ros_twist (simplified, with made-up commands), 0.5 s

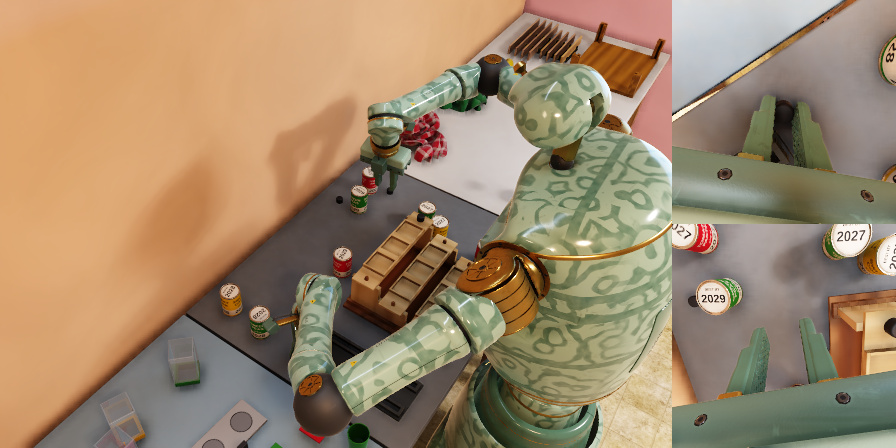R 524 -137 162, 1 -17 -99, -99 -10 0, 29. L 455 318 17, 17 18 -97, 71 -71 -1, 17. Base. Camera -32 890 1142, 41 -59 -70, -82 -58 2

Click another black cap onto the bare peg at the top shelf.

right_twist: {linear: {x: 0.118, y: -0.015, z: 0.003}, angular: {x: 0.30, y: -0.01, z: -0.61}}
right_gripper: {position: 0.029}
left_twist: {linear: {x: -0.010, y: -0.053, z: 0.088}, angular: {x: 0.00, y: 0.00, z: 0.00}}
left_gripper: {position: 0.000}
cmd_vel: {linear: {x: 0.000, y: 0.000}, angular: {z: 0.000}}
